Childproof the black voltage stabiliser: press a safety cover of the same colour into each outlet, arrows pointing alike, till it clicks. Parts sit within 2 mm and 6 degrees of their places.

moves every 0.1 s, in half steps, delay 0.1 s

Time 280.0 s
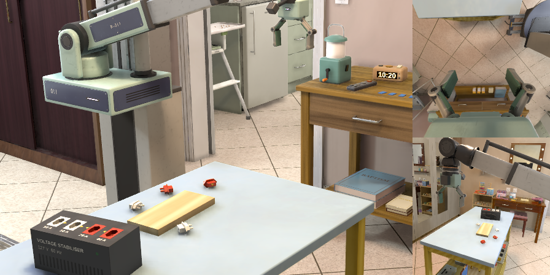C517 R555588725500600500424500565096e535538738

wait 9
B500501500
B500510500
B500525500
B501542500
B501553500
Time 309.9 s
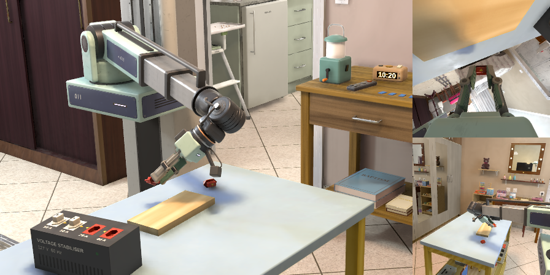C517 R463651651425566496459449424022e494611677

R470464403438576495500
R470466403438576495500
R470466401437576497500
R470468401439576499500
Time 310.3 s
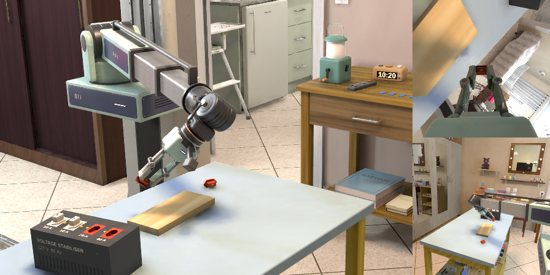C517 R458645634428569505433431472022e489605657

R472468402439576499500
R472472404440578501500
R470472403440578503500
R470474403441580506500
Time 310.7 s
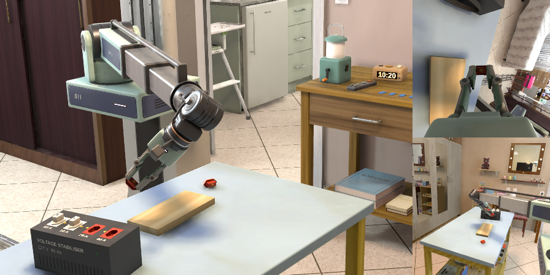C517 R453640618431572512434431529022e484599637

R470474401441580506500
R470478401443580508500
R470480401443580508500
R470482403445580510500
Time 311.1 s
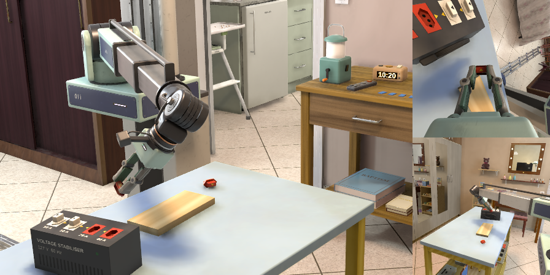C517 R448636601436574519462447576022e478594617

R470484401445582510500
R470490401446582513500
R470496403448582513500
R472506412454576515500
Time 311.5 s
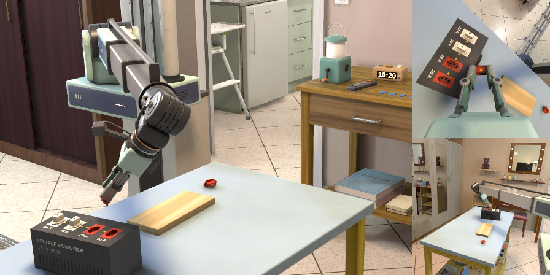C517 R442633584441577525508474596022e471590597

R476512423461566512500
R483522445471548510500
R489526465480532506500
R493522484
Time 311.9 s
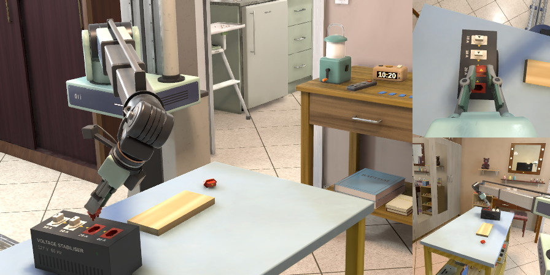C517 R438636572446579530545498589022e464591579

R497514493
hold
hold
R500500500500500500500
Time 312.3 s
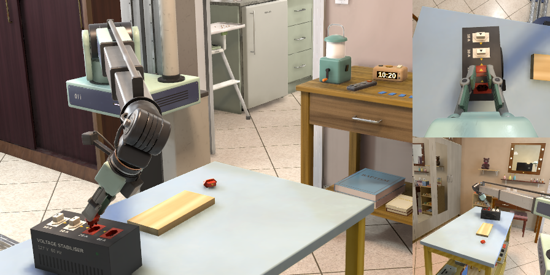C517 R437638571446579529548500588022e463593578

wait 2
R502506500
R504512501
R504518501
R502520500
R500520500
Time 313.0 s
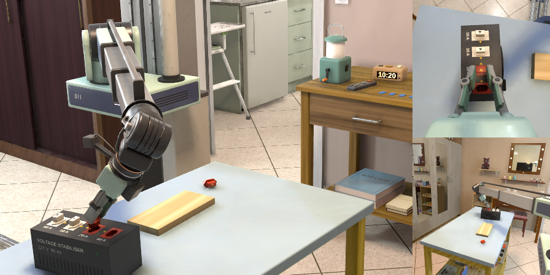C517 R438640571446579530548500588022e464595579

R500520500
R500522500
R500526500
R500530500
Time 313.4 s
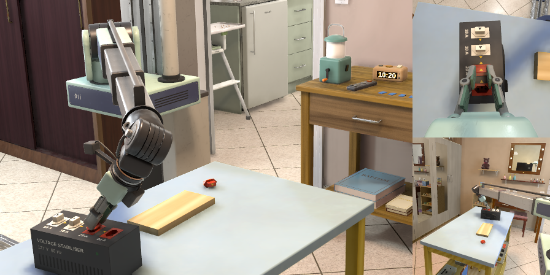C517 R438644571446579529548500588022e464598579

R500534500498500500500
R500544500
R500552500
hold
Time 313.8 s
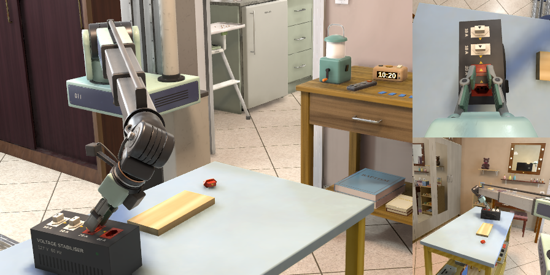C517 R438644571444578529548502588023e464599578

R500548500
R500532500
R500514500
R500504500
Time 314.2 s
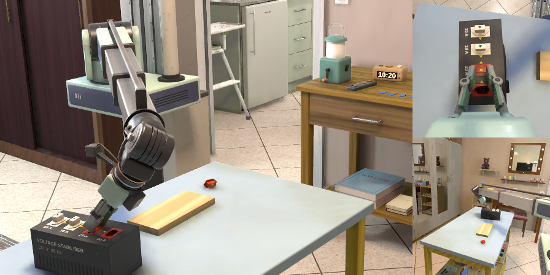C517 R438644571445578529548501588023e464600578

R500494500
hold
R500492500
hold
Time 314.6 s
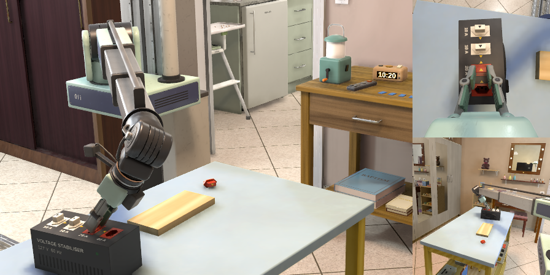C517 R438644571446579529548501588022e463598579

hold
R502496500502500502518
R502498500
hold
R500500500500500500500
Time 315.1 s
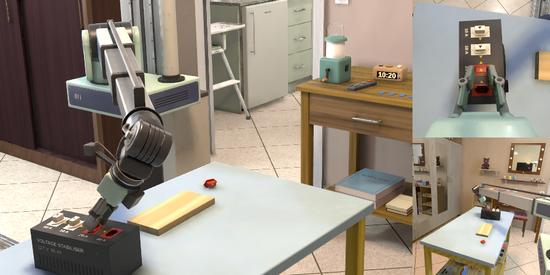C517 R438643571446579529548500588037e464598579

R501488504500498498500
R507474514503494497500
R518468532508480491500
R531468554513466486500
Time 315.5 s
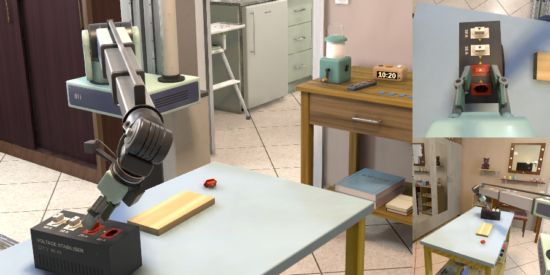C517 R439641572446579529546499589041e465595581

R544472579521450480500
R554480600525440477500
R562490612528434473500
R564498618529430471500
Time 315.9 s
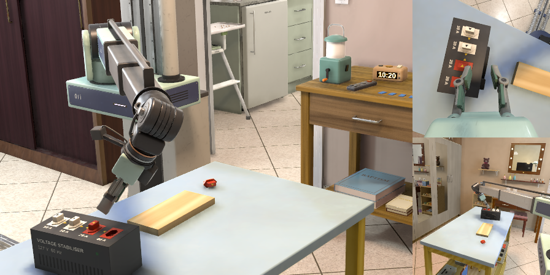C517 R445637583448582524523487596041e469590594

R564502618529428469500
R564506618531428470500
R564510618531428470500
R564512618531428470500
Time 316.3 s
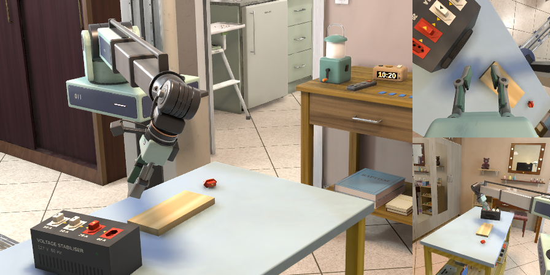C517 R456637603454587517478470593041e475588617

R564516618531426470500
R566516619531426470500
R564520618531426470500
R564522618531428470500
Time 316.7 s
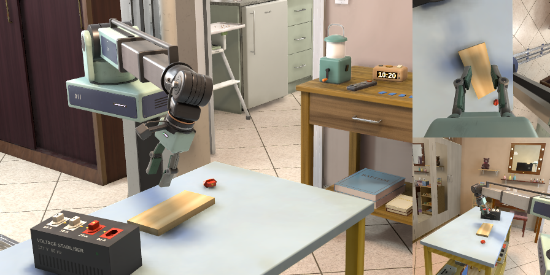C517 R468639623463592515436463568041e480588638

R562524618531428470500
R564528618531428470500
R564530618531428470500
R564534618531428470500
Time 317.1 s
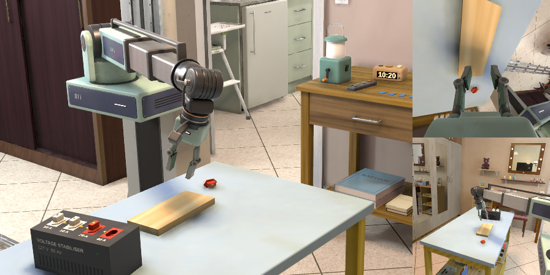C517 R479643643473595517409469528041e484590656

R562536618531428470500
R561540616529430471500
R555542606526436473500
R546544590524446476500
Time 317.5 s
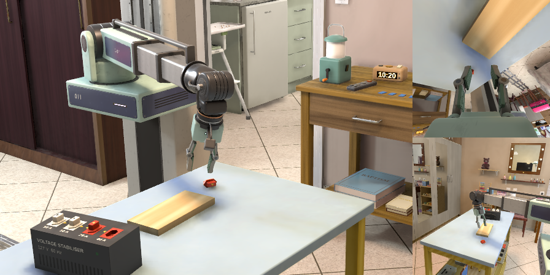C517 R490649663481595524403485482041e489595671

R533542566518460483500
R519536543512476490500
R509524523505488495500
hold
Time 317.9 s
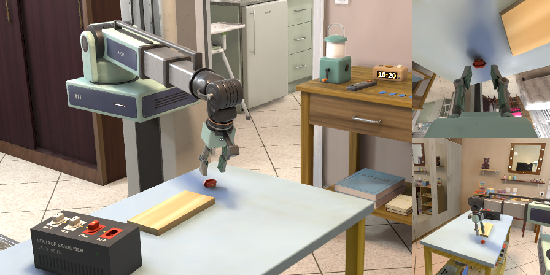C517 R497657676484594530410499456041e493601680

hold
R500500500
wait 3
R500510502
R497522503
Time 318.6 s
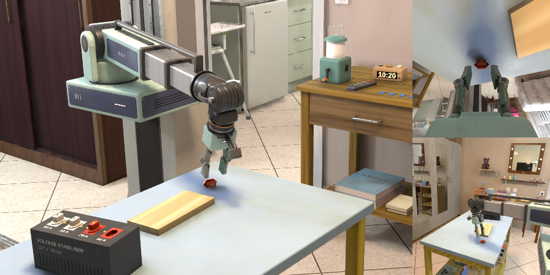C517 R497658677484594530411500454041e493603681

R497534505
R495540505
R497538505
R497530505
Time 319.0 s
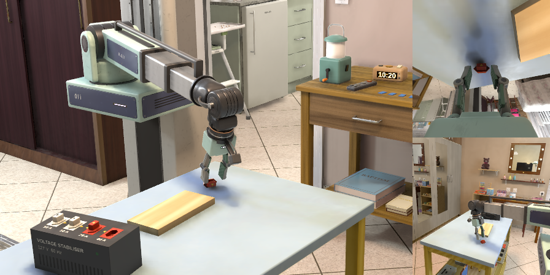C517 R497663678484594530411500454041e493606682

R499520504
R500512502500498500460
hold
hold
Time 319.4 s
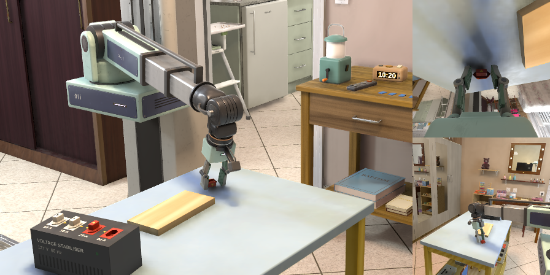C517 R497667679484594530411500454041e493610683

hold
hold
hold
R498500500500502500500
R498498500498508500500
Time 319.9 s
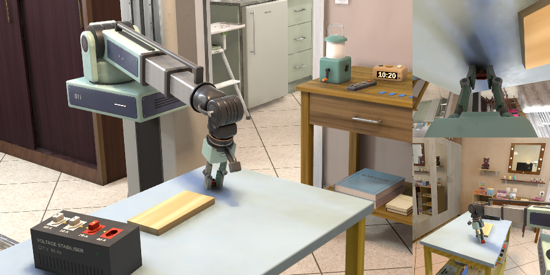C517 R497667679484594530412500453022e493610682

R498496500494518501500
R496492499488534499500
R494490499484548501500
R492490498477566501500
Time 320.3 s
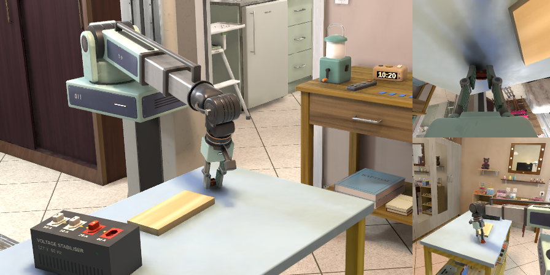C517 R496666678487595528406498465022e491609683

R492490498473578502500
R492492498469588501500
R492492498467590501500
R492492498469584501500
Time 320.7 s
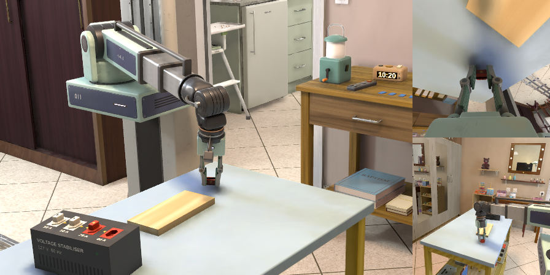C517 R495665678496599516401495511022e485606689

R494494499473574500500
R496496499480556500500
R498500500486540499500
R498500500492522500500
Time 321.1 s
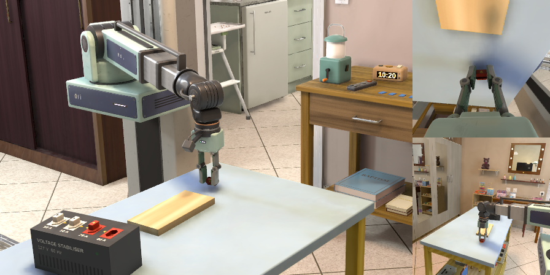C517 R494664678499600502414499550022e481604698

R500502500
R500506500
R500510500500502500500
R500510500
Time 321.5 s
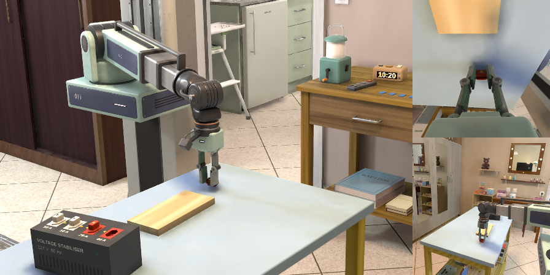C517 R494664678499600499417500556022e481604700

R500508500
hold
hold
hold
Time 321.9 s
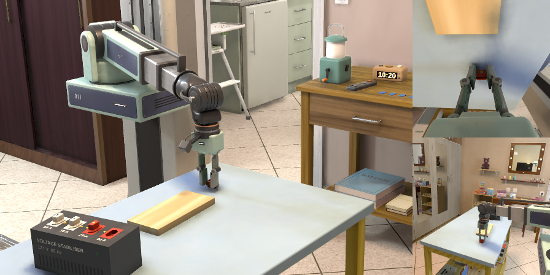C517 R494666678499600499418500557022e481606699

R500500500500500500518
hold
hold
hold
hold
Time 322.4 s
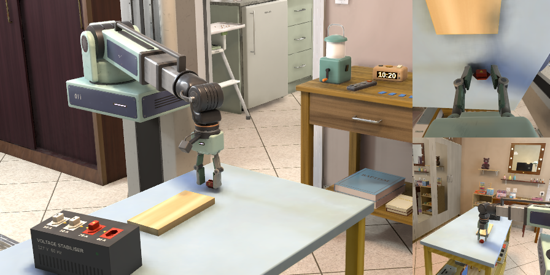C517 R494666678499600499418500557040e481606699

R498494500505500497500
R498488498512500492500
R495480493524500485500
R494476490536500477500
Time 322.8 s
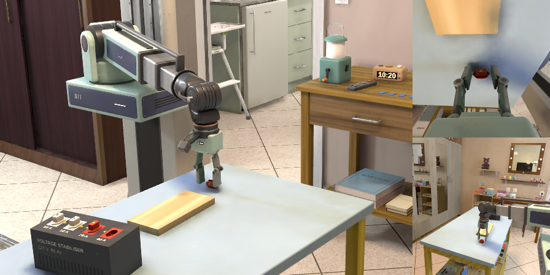C517 R494664678502600503418500557040e480605698

R491472486548500469500
R491472486555500463500
R491476486557500461500
R492480488553500464500
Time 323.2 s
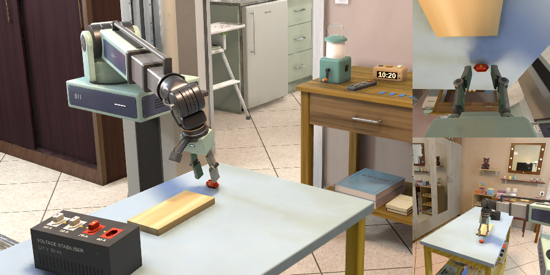C517 R492660676520593529418500557040e472604684

R493488492541500472500
R497494495529500480500
R500500500
R500502500507500495500
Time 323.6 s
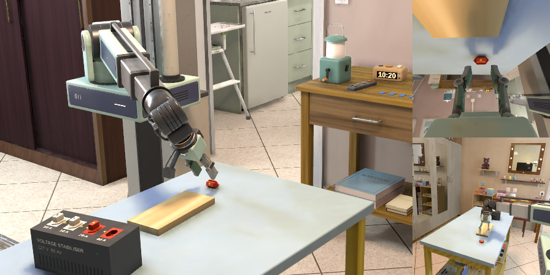C517 R491658674535580550418500557040e464609670

hold
hold
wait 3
R503510503502500498500
R505520507
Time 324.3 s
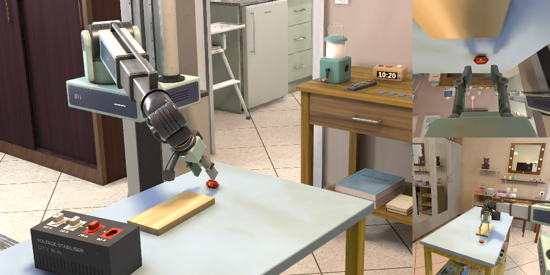C517 R491658674535578551418500557040e463610669

R508532510504500499500
R508536512502500498500
R508536512
R506530510
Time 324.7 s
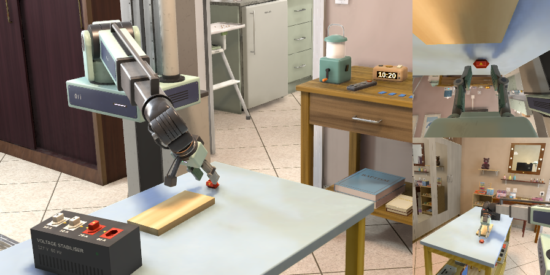C517 R492662676536577552418500557040e464614669

R505518507
R503512503500500500460
hold
hold
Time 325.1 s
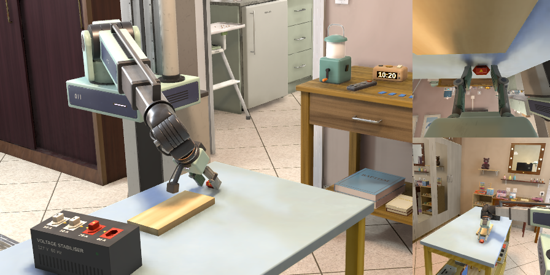C517 R493666677536577553418500557040e464618670

R500500500
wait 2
R498498500
R497488493502502502500
R493476484501504506500
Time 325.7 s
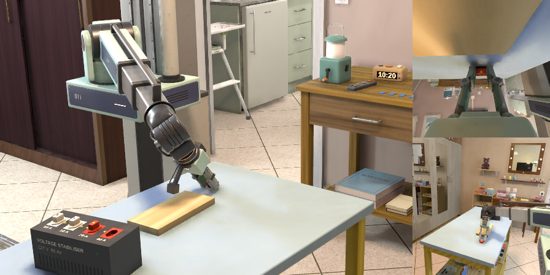C517 R493667677536577553418500557022e464618670

R485462464501508515500
R476452442499512522500
R466444413499520534500
R458442391499526543500
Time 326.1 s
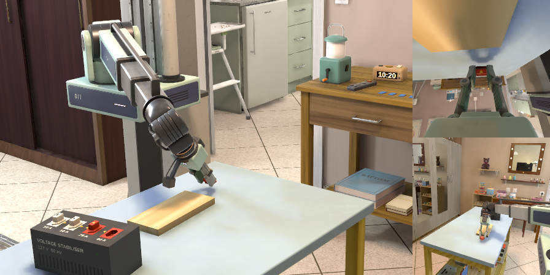C517 R491661672533579552420494560022e464613666

R451440377498530549500
R449442368495534550500
R447446366493536550500
R445450365491538551500
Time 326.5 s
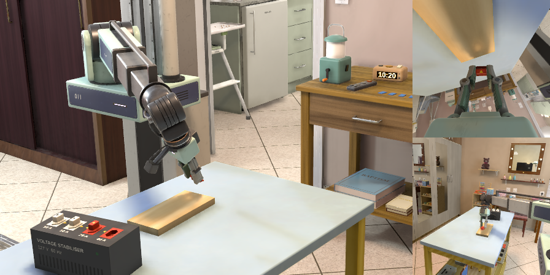C517 R482650650518587546438474574022e465598645

R446454363491538551500
R446458363489540551500
R446460361487540550500
R446462361485542550500
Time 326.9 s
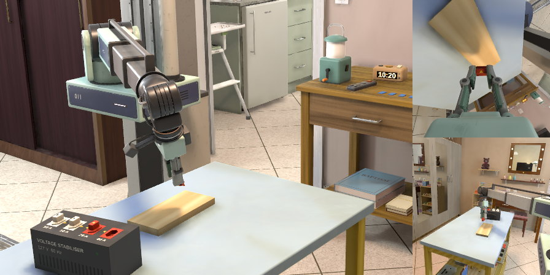C517 R473643629502592540463464586022e465591631

R446464361483542550500
R444468361481542549500
R444472361479544549500
R444476361477544548500
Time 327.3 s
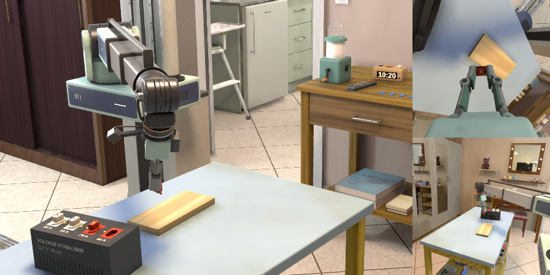C517 R464637606484593534497465594022e466585611

R444482361473544547500
R444488363474544545500
R449502374475540542500
R456514390476534536500
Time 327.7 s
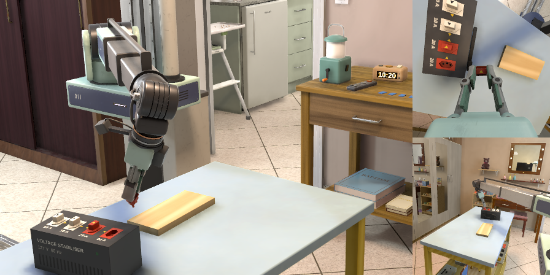C517 R453633582467590528530482594022e467583591

R470526422482524527500
R482528453488514516500
R492522480494508507500
hold
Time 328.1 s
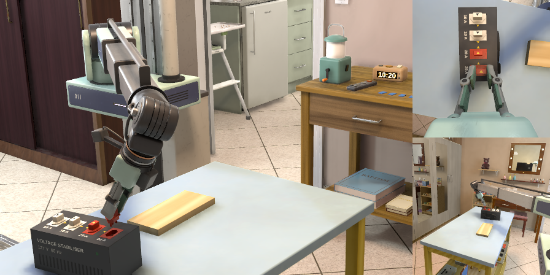C517 R447637566455586525547499588022e467589577

R498504498
hold
hold
hold
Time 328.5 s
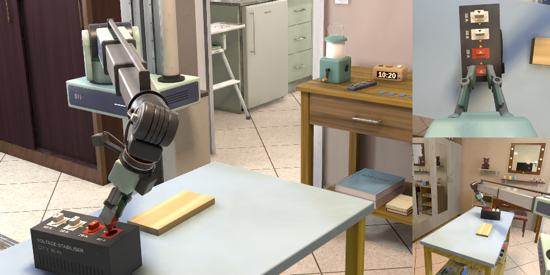C517 R447638566455586525548500588022e467589576

hold
R500508500
R500514500500500502500
R500520500
R500522500
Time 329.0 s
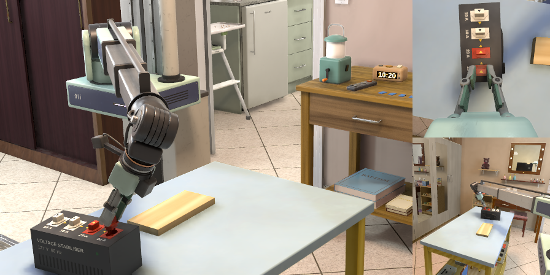C517 R447639566455586525548501588022e467590576

R500522502
R500520500
R500520500
R500522500
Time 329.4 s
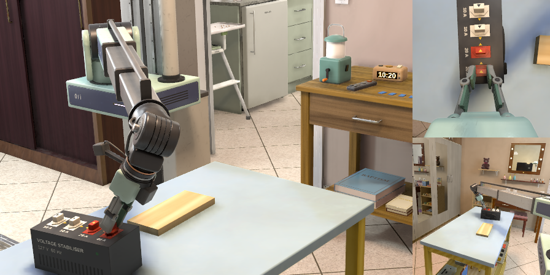C517 R447643566454585525548501588022e467594576

R500528500
R500536500
R500546500
R500554500
